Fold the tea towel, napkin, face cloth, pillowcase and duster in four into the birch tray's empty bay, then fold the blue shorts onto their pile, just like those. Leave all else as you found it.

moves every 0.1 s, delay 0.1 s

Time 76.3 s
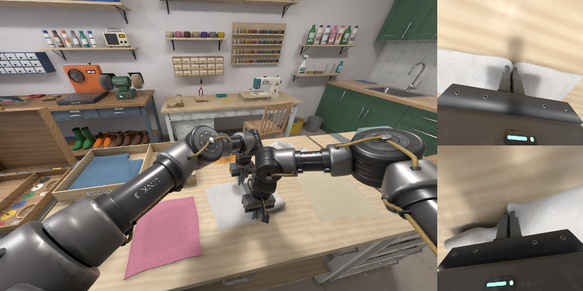C535 R538651328500600500401500483002e587555306 L529651372500600500599500517003e489562326

hold
R500501500500500500495 L499501500500500500495
hold
L500502501
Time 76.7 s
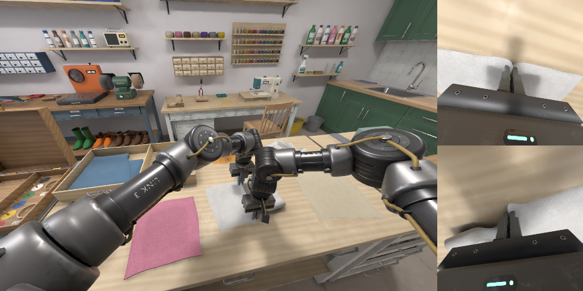C535 R538651328500600500401500484003e587555306 L529651372500600500599500517004e488562327

hold
hold
hold
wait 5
R500501500499500500510 L500501501500500500510
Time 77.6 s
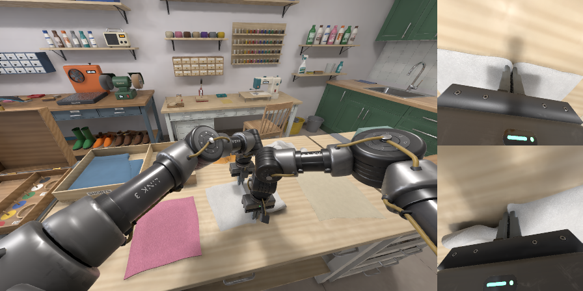C535 R538651328500600501401500484002e587555306 L529651372500600500599500517003e488562326

R500501500499500500506 L500501501500500500505
hold
hold
hold
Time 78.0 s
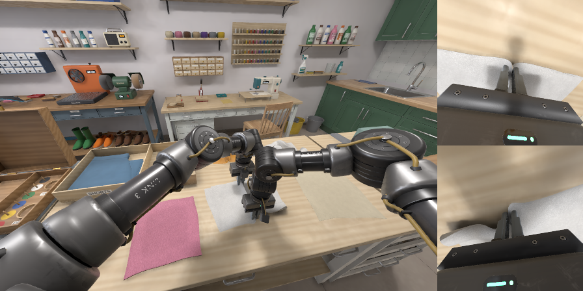C535 R538651328500600500401500484007e587555306 L529651372500600500599500517006e488562326

hold
R500501500500500500505 L500502500500500500507
hold
hold
hold
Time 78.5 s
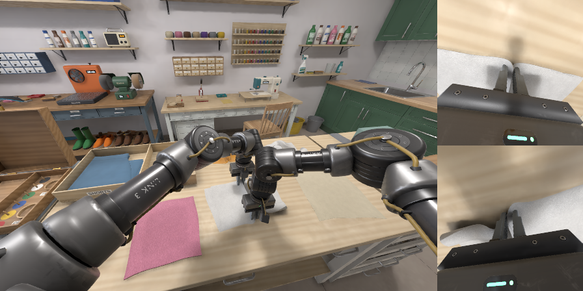C535 R538651328500600500401500484012e587555306 L529651372500600500599500517012e488562326

R500501500500500500507 L499501500500500500506
hold
R500501500500500500506 L499502500500500500507
hold
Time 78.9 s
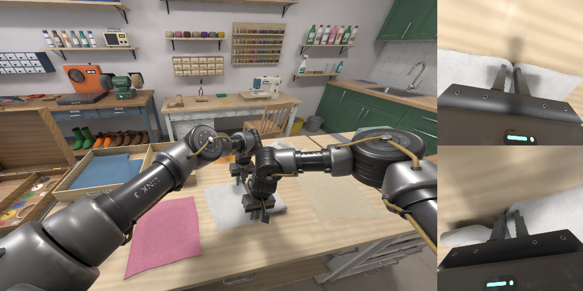C535 R538651328500600500401500484024e587555306 L529651372500600500599500517024e488562326

R500501500500500500507 L500501501500500500507
hold
R500501500500500500506 L500502501500500500506
hold
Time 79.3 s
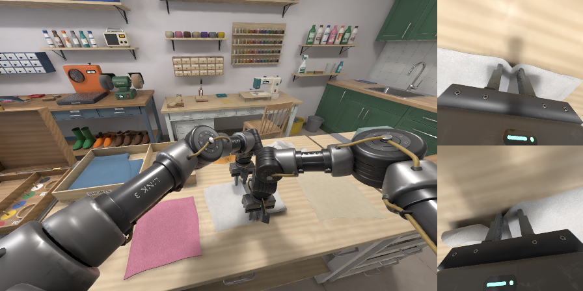C535 R538651328500600500401500484037e587555306 L529651372500600500599500517037e488562326

R500501500500499500507 L500501500500500500507
hold
R500501500499500500506 L500502500500500500506
hold
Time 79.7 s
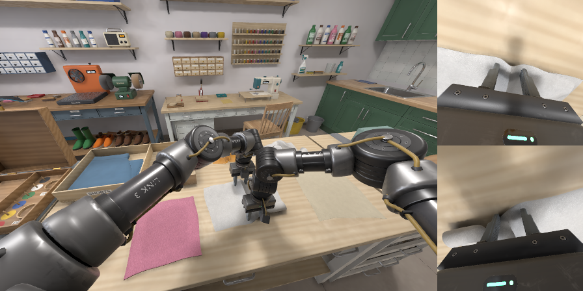C535 R538651328500600501401500483049e588555306 L529651372500600500599500517049e488562326

R499501500500500499506 L499502500500500500507
hold
R500501500500500500507 L499501501500500500507
hold
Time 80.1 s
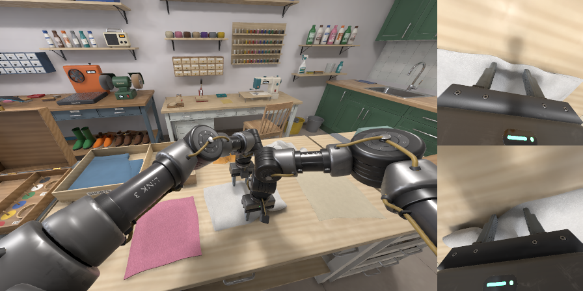C535 R538651328500600500401500483062e587555306 L529651372500600500599500517063e488562327

R500501500500500500507 L500502501500500500506
hold
R500500501500500500506 L500501500500500500507
hold
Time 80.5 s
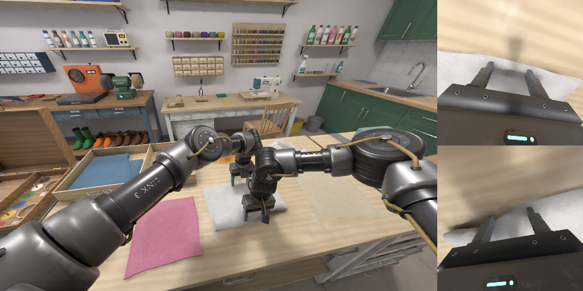C535 R538651328500600500401500484074e587555306 L529651372500600500599500517074e488562326

R500500501
R500495500e497494500 L500496500
R500488500e499488499 L500489500
R500484500 L500484500
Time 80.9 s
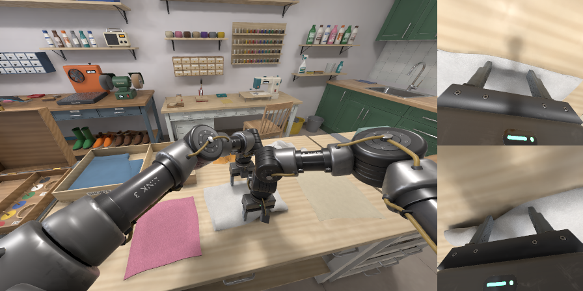C535 R538649328500600500401500484075e587553306 L529650372500600500599500517075e488561326

R500483499 L499483500
R500483500 L500482500
R500484500 L500484500
R500489500 L500489500
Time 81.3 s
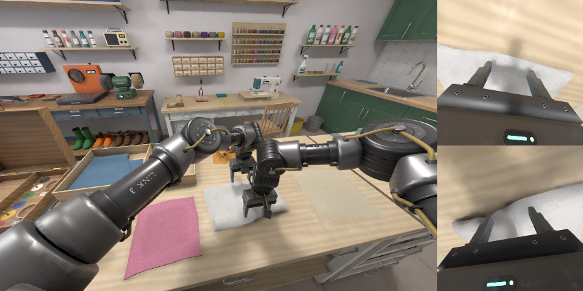C535 R538643328500600500401500484075e588549305 L529643372500600500599500517075e487557327

hold
hold
hold
R511494501500492500503 L494499494
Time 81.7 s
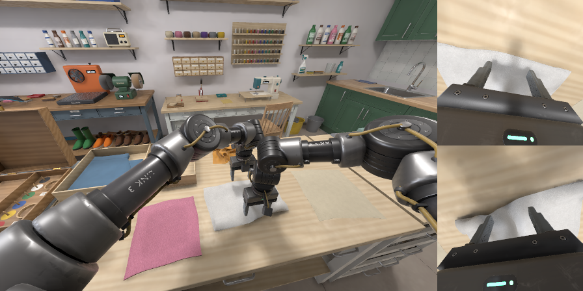C535 R538641328500600500401500484075e588547305 L529641372500600500599500517075e487555327

R523486502500485500505 L487497488500500500497
R530481502500482500500 L483495485
R530481502500481500503 L484495484
R530482502500481500500e519481488 L485495485
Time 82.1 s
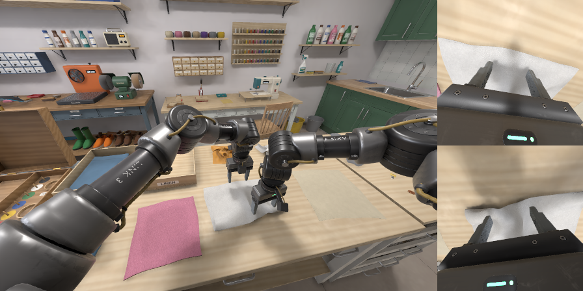C535 R548635329500600500408500462083e597541301 L523640367500600500599500517072e475550332

R530482503500481500500 L485495486
R530481503500482500500 L484495485500500500500
R530482503500482500500 L483496484500500500497
R532485504500482499500 L484500483
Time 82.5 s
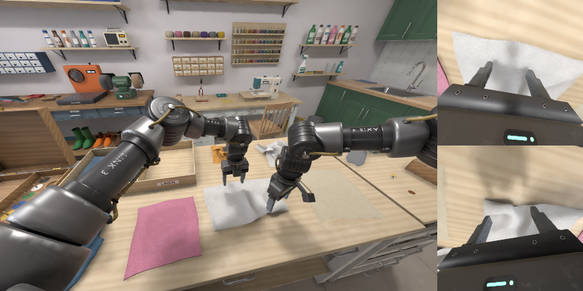C535 R560628330500600501420500440083e605534295 L517638361500600501599500517072e465546335

R535488505500484499503 L484505483
R538490507499485500500 L484508482e481498504
R537490508500485500500 L484508482
R537490507500485500500e515489486 L484507482
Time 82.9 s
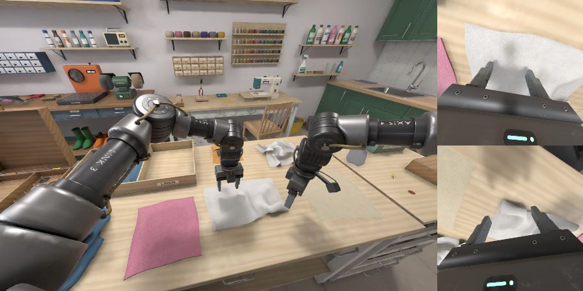C535 R572624332500600500434500425086e611531291 L511640355500600501599500517069e459545337

R537489506500485499500 L485507481
R537489506500485499500 L484507481
R536490507500485500500 L484508482
R537491507500485500500 L484507482
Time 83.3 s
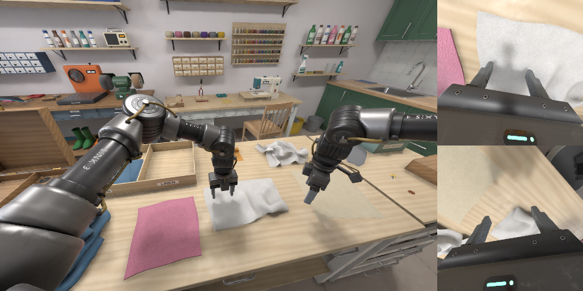C535 R587620334500600500451500413086e616528286 L505643348500600501599499517069e452546338

R535491506500486500500 L485507483
R523493504500491500500 L490504488
R509497502500496500500
hold
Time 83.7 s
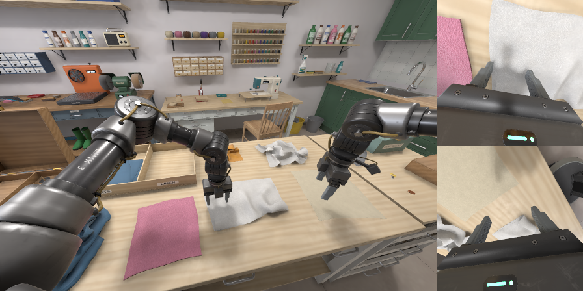C535 R599616336499600500465500406086e620526282 L500645342500600501599499517069e446547339

hold
hold
R499500499 L500504500500497500500
L500508501500494500500
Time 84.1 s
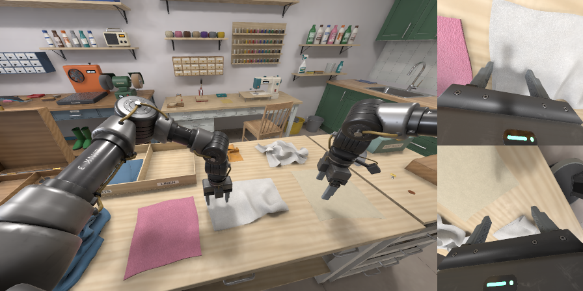C535 R599617336500600500465500406086e620526282 L500646342500600500598500518069e446548339

L500511501500491500500
L500510502500492500500
L500508501500495500500
L500506500500498500500
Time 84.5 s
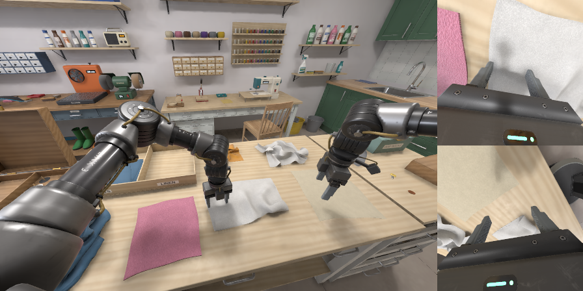C535 R598617336500600500465500406086e620526282 L500649343500600500596500527069e446550339

L500504499
L500504500
L500503500
L500501500500500500496
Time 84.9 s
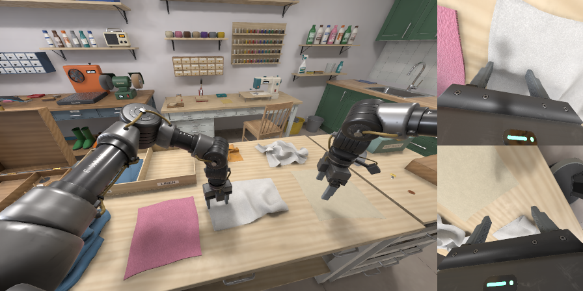C535 R598617336500600500465500406086e620526282 L500651343500600500596500528069e447552340

L500501500
L501501500500500500490
L502501501
L502501501500500500497
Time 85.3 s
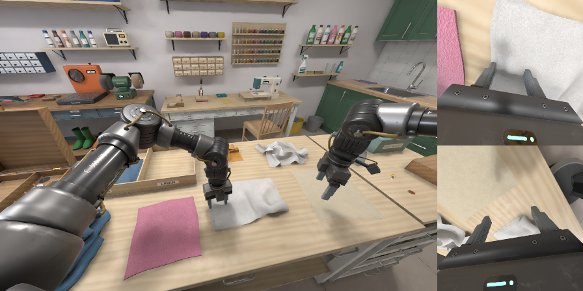C535 R598617336500600500465500406086e620526282 L500651343500600500596500528059e447552340

L502501501500500500490
L502501500500500500497
L502501500500500500506
L502501501500500500503
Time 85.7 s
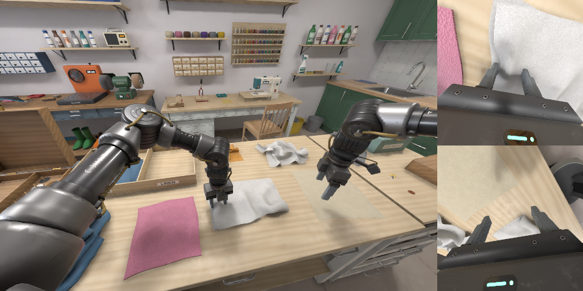C535 R598617336500600500465500406086e620526282 L501651343500600500596499528050e447552340

L502501501
L502501501500500500491
L502501500
L502501500500500500497
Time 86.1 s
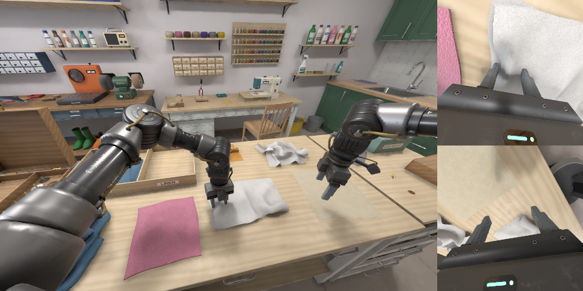C535 R598617336500600500465500406086e620526282 L502651343500600500596499528046e448553340

L502501501
L502501501500500500497
L503501501
L502501501500500500497
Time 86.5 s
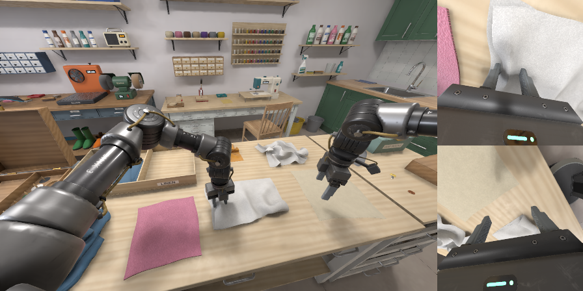C535 R598617336500600500465500406086e620526282 L503651344500600501596500528041e449553340

L502501501
L502501500500500500496
L503501500
hold
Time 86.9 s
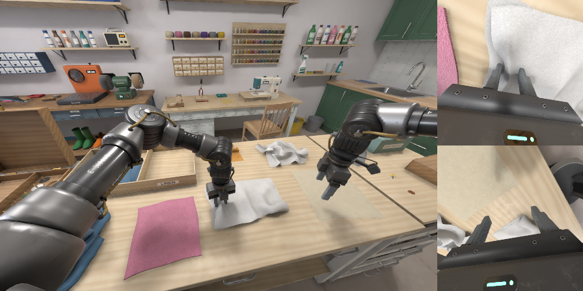C535 R598617336500600500465500406086e620526282 L504651344500600501596500528034e450553339

L502501501
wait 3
L500501500
L500502500500500500497
hold
